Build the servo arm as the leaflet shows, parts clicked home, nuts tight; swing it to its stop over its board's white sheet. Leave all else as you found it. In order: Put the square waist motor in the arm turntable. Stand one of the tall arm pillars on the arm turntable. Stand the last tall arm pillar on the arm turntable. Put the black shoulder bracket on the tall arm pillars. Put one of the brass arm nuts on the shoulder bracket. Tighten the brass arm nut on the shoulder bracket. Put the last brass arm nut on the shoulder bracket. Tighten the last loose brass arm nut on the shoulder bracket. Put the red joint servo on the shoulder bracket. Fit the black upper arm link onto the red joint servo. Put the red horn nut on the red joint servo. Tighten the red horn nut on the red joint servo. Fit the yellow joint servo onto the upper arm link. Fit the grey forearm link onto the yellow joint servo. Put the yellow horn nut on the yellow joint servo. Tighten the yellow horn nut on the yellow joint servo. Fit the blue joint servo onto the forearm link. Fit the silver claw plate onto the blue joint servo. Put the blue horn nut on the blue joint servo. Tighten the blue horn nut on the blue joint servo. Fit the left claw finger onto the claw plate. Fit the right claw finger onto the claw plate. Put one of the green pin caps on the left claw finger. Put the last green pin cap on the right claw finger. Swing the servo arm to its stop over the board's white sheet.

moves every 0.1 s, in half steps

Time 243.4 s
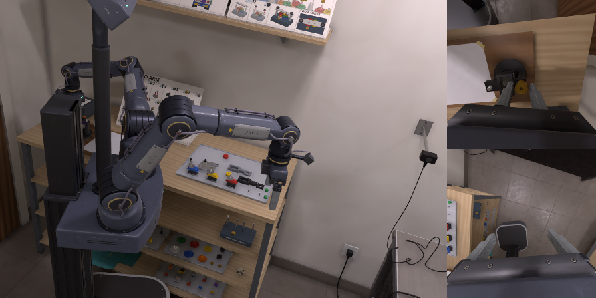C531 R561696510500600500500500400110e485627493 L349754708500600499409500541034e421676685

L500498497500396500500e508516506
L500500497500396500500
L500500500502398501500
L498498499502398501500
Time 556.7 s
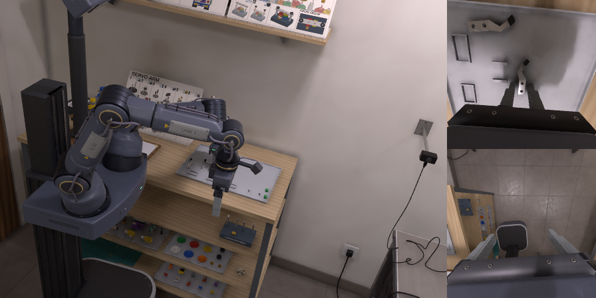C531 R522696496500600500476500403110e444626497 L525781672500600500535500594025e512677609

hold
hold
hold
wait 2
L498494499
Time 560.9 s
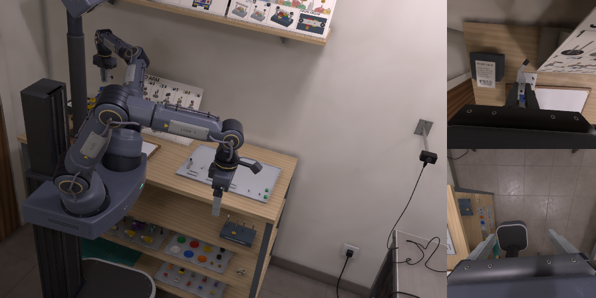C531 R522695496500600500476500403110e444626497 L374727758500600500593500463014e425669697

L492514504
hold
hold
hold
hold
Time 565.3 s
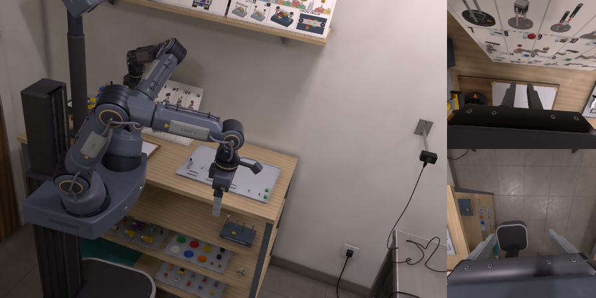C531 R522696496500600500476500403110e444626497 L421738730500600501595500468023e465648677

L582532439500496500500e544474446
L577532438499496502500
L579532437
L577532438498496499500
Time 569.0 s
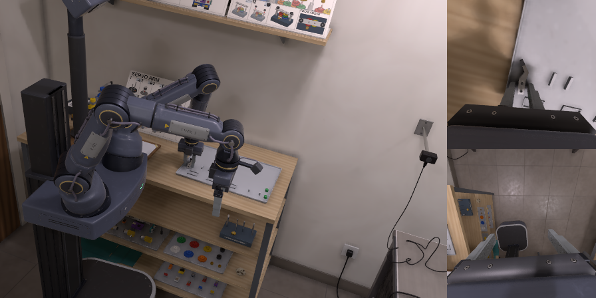C531 R522696496500600500476500403110e444626497 L494780663500600501598501481026e501653626

hold
hold
L498498499500500500474
hold
hold
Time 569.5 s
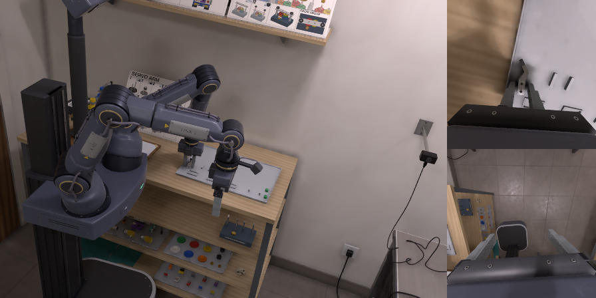C531 R522696496500600500476500403110e444626497 L494781663499600501598501481025e502653627

hold
hold
hold
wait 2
L497484500
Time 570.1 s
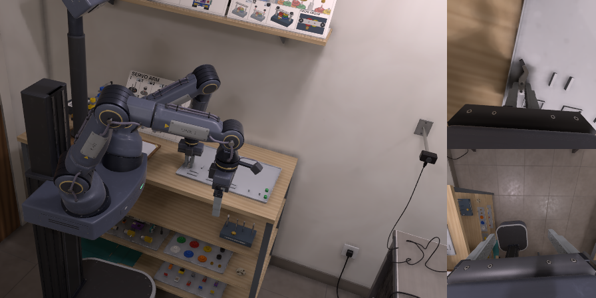C531 R522696496500600500476500403110e444626497 L494780663499600501598501481014e502653626

L496468502
L490456510
L477450523e479470494
L459454547500502500500e477474520
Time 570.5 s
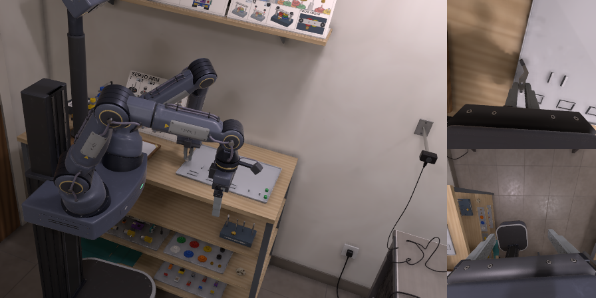C531 R522696496500600500476500403110e444626497 L491771667500600501598500481014e498647625

L442464566500504500500e476480547
L429466577500504500500e474484561
L429464577500504500500e473486558
L427464575500504500500e473490555
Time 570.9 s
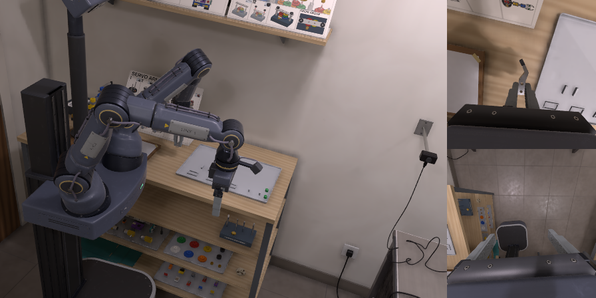C531 R522696496500600500476500403110e444626497 L478764681500600500598500478014e492642637

L424464576500504500500e471492554
L423464574500504500500e470494553
L421462573500504500500e470496553
L421464570e470500553
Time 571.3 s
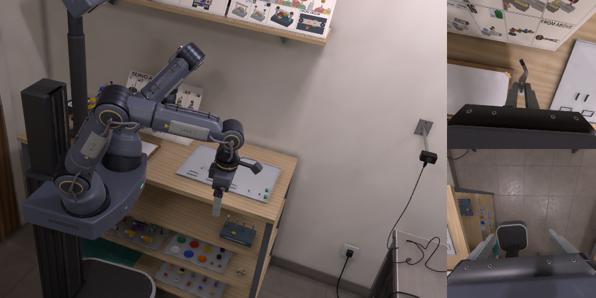C531 R522696496500600500476500403110e444626497 L462756698500600500597500475014e485641649

L422464569502504501500e471502551
L419464569502504501500e468506551
L419464566500504500500e468510551
L417464565500504500500e467514553
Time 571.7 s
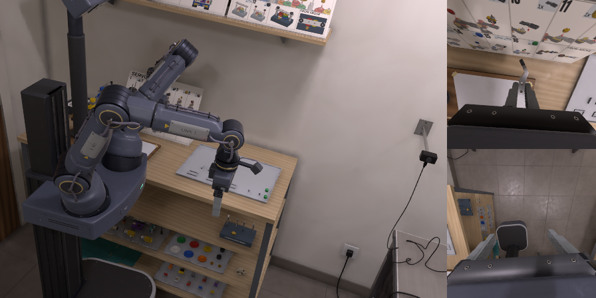C531 R522696496500600500476500403110e444626497 L443748715500600500596500472014e478642661

L419464564500504500500e465514552
L414464563502504501500e463518552
L413464562503504500500e460522552
L412464559501504498500e457526553
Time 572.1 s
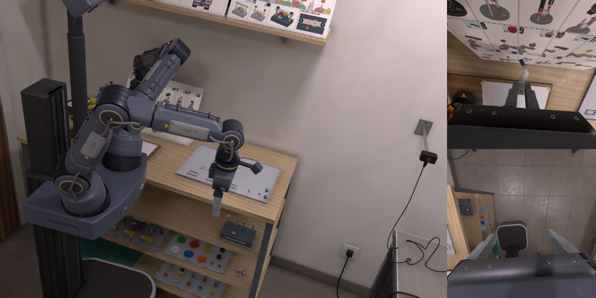C531 R522696496500600500476500403110e444626497 L425740729500600500595500469014e470646672

L412464559500504500500
L411464558500504500500
L409462556
L407462555503504500500
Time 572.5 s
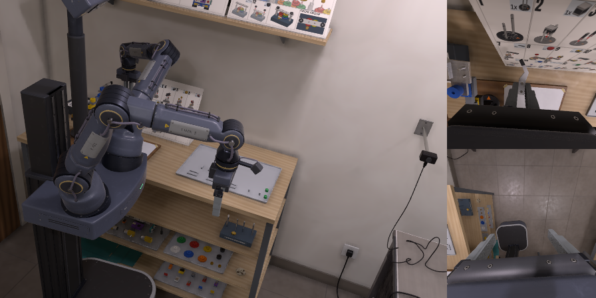C531 R522696496500600500476500403110e444626497 L408733740500600500594500467014e458653684

L407464552
L407464549502504501500e423542544
L411470548500504500500e418548541
L428488538
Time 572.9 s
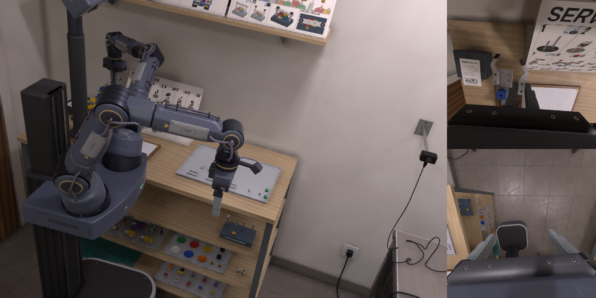C531 R522696496500600500476500403110e444626497 L389726752500600500593500463014e441662694

L445506526503502500500
L470514513
L492512504
hold
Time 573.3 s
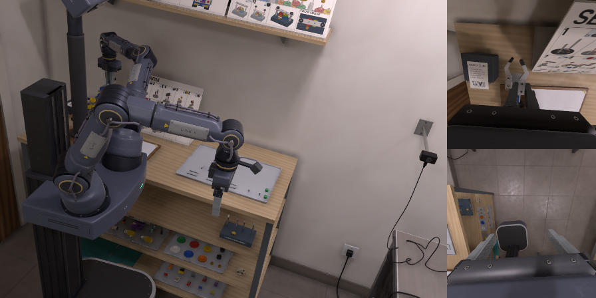C531 R522696496500600500476500403110e444626497 L382728755500600501593500463014e433666696

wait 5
L498498496
hold
hold
hold
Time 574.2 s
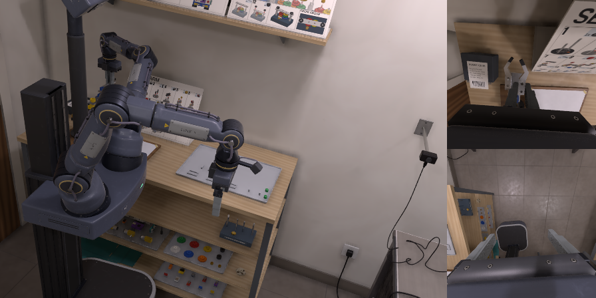C531 R522696496500600500476500403110e444626497 L382728755500600501593500463014e433666696

L498502499
L500506497500502500500
L500508497
L500508497
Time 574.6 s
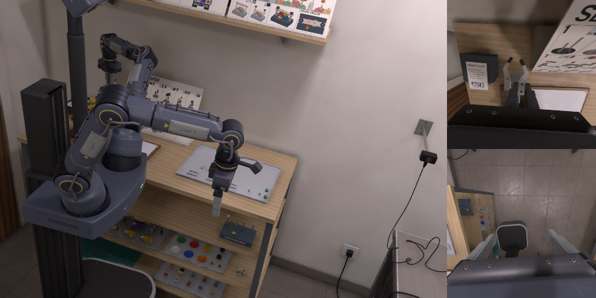C531 R522696496500600500476500403110e444626497 L382730755500600501592500462014e434666696

L498508499
L498508499
L498510499
L500510497
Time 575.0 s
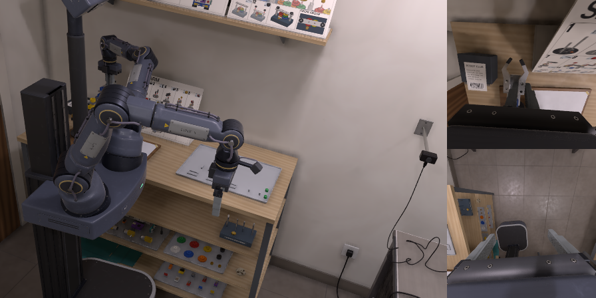C531 R522696496500600500476500403110e444626497 L382732755500600501592500462014e434667697

L498508499
L498508499
L498508499
L500506497
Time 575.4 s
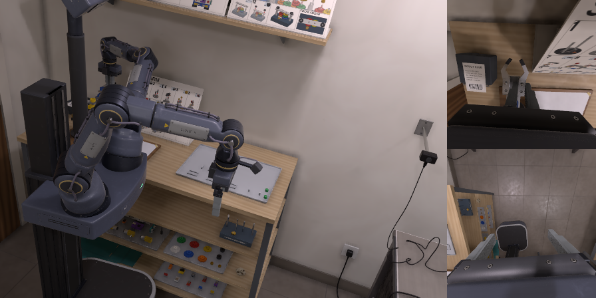C531 R522696496500600500476500403110e444626497 L382734755500600501592501462014e434668697

L500506497
L498508499
hold
hold
L500500497
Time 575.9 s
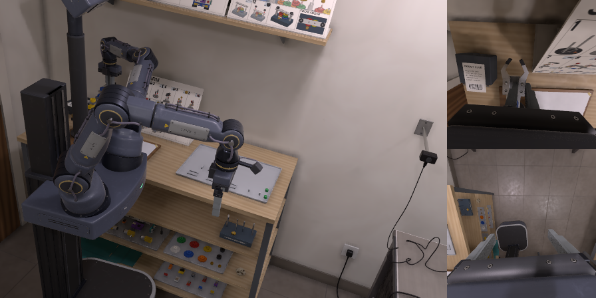C531 R522696496500600500476500403110e444626497 L382734755499600500592501462014e434668697

L500494497500500500515
L498496499500500500508
L498496499
hold
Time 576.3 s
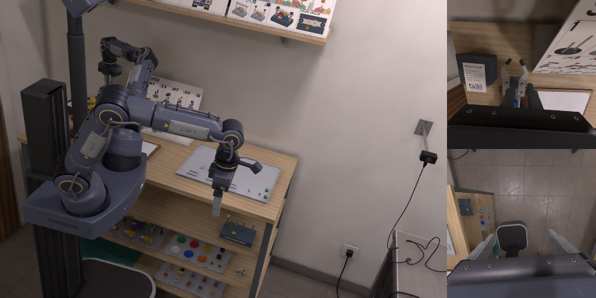C531 R522696496500600500476500403110e444626497 L382734755500600501592501462028e434668697

L500494497
L498482496
L500468497
L510460493500502500500
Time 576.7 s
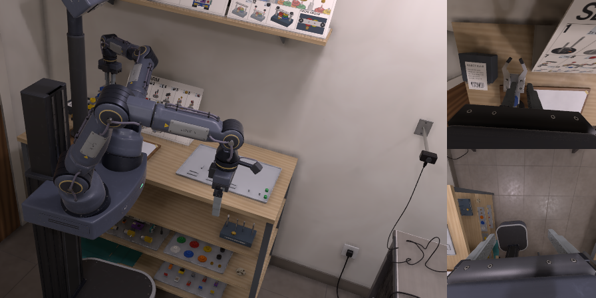C531 R522696496500600500476500403110e444626497 L382729755499600500592501462022e434666696

L525460487500504500505
L552480475500510500500e553468480
L578502464498514499500e576462470
L591516456498516499500e579458462
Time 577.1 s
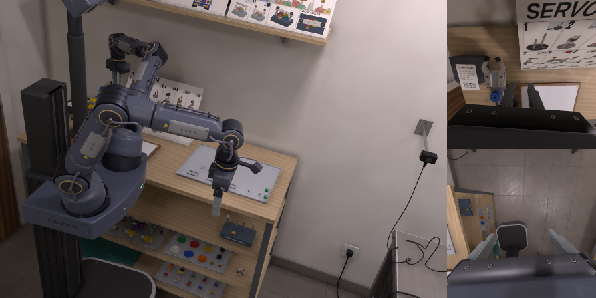C531 R522695496500600500476500403110e444626497 L396727749500600500589500454027e445659692

L591518454500518500500e577456456
L592518452500518500500e569458449
L594518453500518500500e557460448
L592520452498518499500e551462446
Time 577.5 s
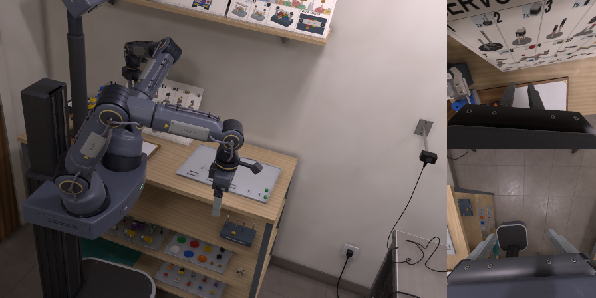C531 R522696496500600500476500403110e444626497 L414731740500600501583501444027e460649681

L592520452498518499500e544464446
L592520452500518500500e540466445
L593520451500518500500
L592518449500518500500
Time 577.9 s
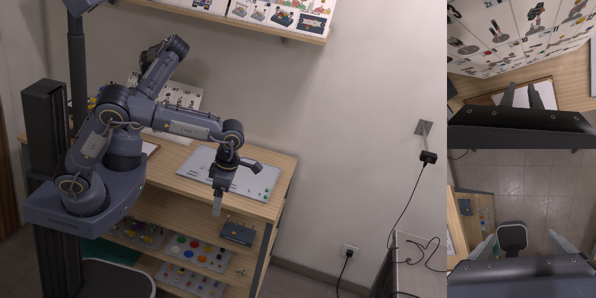C531 R522696496500600500476500403110e444626497 L437736728500600501573501432027e468641668

L592518449498518499500
L589518450498516499500e525482451
L590520448500518500500e528486451
L591520446500518500500e526488452
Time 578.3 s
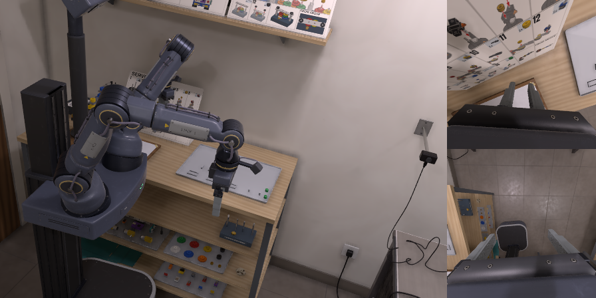C531 R522696496500600500476500403110e444626497 L457741717500600501563501423027e473637657

L591520446500518500500e524492455
L587520448500518500500e524496458
L589518447498518499500e526498459
L589518447498516499500e528502461
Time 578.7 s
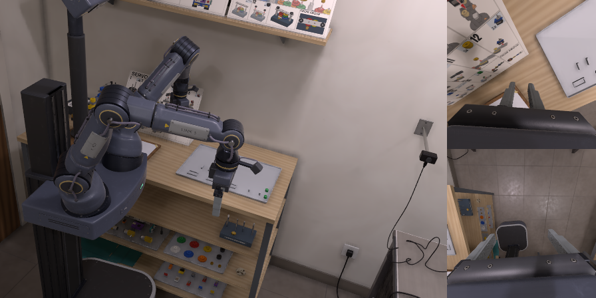C531 R522696496500600500476500403110e444626497 L475745707500600500554501416027e479635647

L588520444500518500500e529506459
L588520444500518500500e529508459
L587518446500518497500e529512462
L588520444500518497500
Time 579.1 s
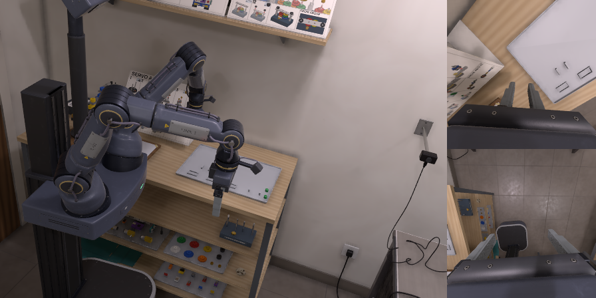C531 R522696496500600500476500403110e444626497 L497750694500600500540500408027e485637638

L587520443500518500500
L585518444500518500500
L588518441498518499500
L588520441498516499500e533528460
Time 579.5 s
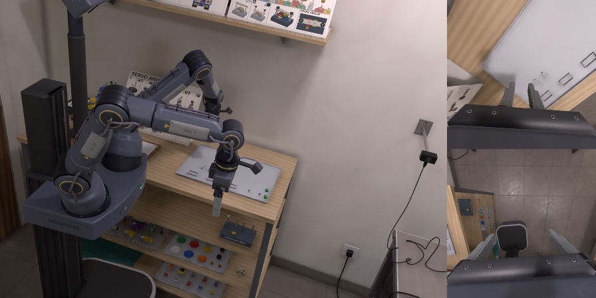C531 R522696496500600500476500403110e444626497 L516754681500600500528500404027e492641630

L584520443501516498500e534532458
L586518440501518498500e532532459
L585518442500518500500e530534465
L583520440498518499500e530538467
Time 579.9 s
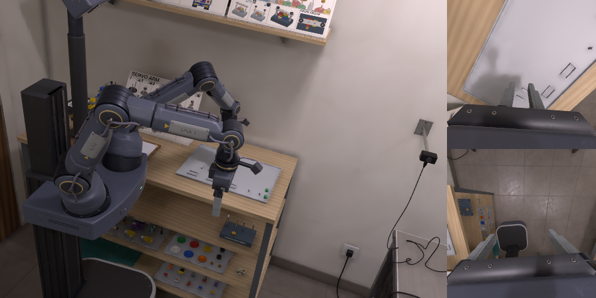C531 R522696496500600500476500403110e444626497 L533759670500600501516501401027e499648621

L585520439498518499500
L582518442501518498500
L583518440501518498500
L583518438498518499500
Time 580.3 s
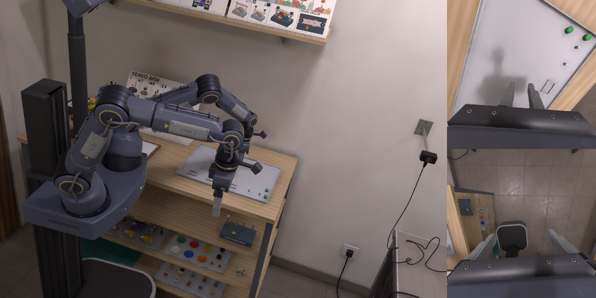C531 R522696496500600500476500403110e444626497 L554764655500600500501500400027e505657614

L583520438498516499500e527556475
L583520438501516498500e527562475
L581520436501518498500e525566484
L581518436498518499500e523572493
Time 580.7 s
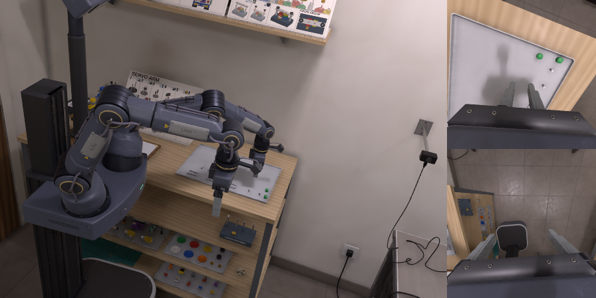C531 R522696496500600500476500403110e444626497 L573768641500600501488500401027e510670610

L578518441498516499500
L563524450498514499500
L541530466500510500500
L521522483
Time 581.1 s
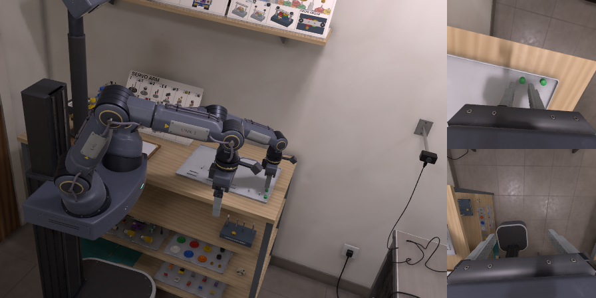C531 R522696496500600500476500403110e444626497 L584773632499600500479500402027e514686611

L506514495500502497500
hold
hold
L497498500
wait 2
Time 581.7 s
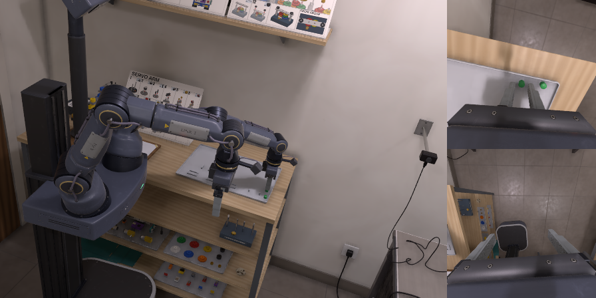C531 R522696496500600500476500403110e444626497 L585776631500600500478500402027e515688611

hold
hold
L496498502
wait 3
L498496499500500500504
hold
